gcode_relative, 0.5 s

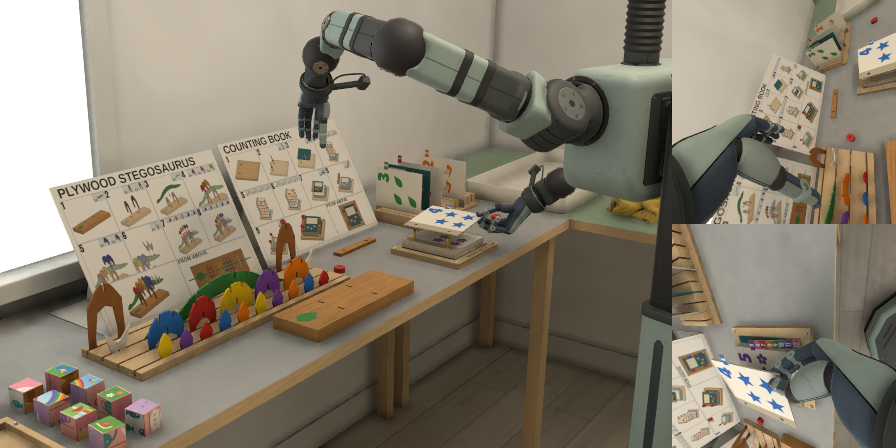R 499 -76 86, 71 71 -1, 9 -10 -99, 0, tips 13 34 104, 20 44 105, 6 44 105, -8 37 47. L 530 372 325, 0 0 -100, -91 41 1, 81, tips 13 10 103, 18 -89 104, 3 -89 105, -11 -90 102. Base. Camera -914 1408 694, 76 -57 -30, -60 -80 0

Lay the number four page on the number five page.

T1 G91 G1 X-0.2 Y0.2 Z-15.6 A-0.7 B0.0 C0.0 S0.0
